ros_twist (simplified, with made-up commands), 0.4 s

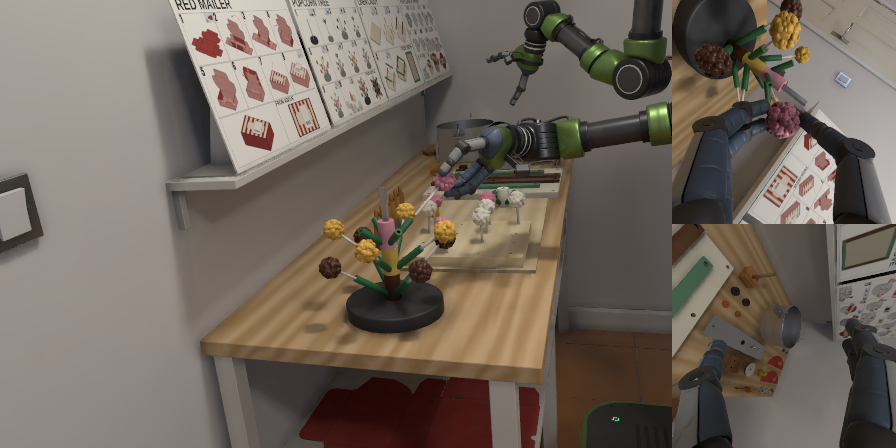R 458 -506 308, 68 -52 -52, 41 -31 86, 126, tips 0 -75 146, 12 74 147, -12 74 147. L 447 388 229, 69 63 -35, -9 55 83, 31, tips 0 24 144, 12 -23 146, -12 -24 146. Base. Camera 191 1496 507, 38 -88 -29, -92 -36 -12

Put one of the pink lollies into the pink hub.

right_twist: {linear: {x: 0.001, y: 0.000, z: 0.000}, angular: {x: 0.00, y: 0.00, z: 0.00}}
right_gripper: {position: 0.126}
right_thumb: {thumb_x: 0.000, thumb_y: 0.000, thumb_z: 0.000}
right_index: {index_x: 0.000, index_y: 0.000, index_z: 0.000}
right_middle: {middle_x: 0.000, middle_y: 0.000, middle_z: 0.000}
left_twist: {linear: {x: 0.001, y: 0.001, z: -0.001}, angular: {x: 0.00, y: 0.00, z: 0.00}}
left_gripper: {position: 0.016}
left_thumb: {thumb_x: 0.000, thumb_y: 0.000, thumb_z: 0.000}
left_index: {index_x: 0.000, index_y: 0.000, index_z: 0.000}
left_middle: {middle_x: 0.000, middle_y: 0.000, middle_z: 0.000}
cmd_vel: {linear: {x: 0.000, y: 0.000}, angular: {z: 0.000}}
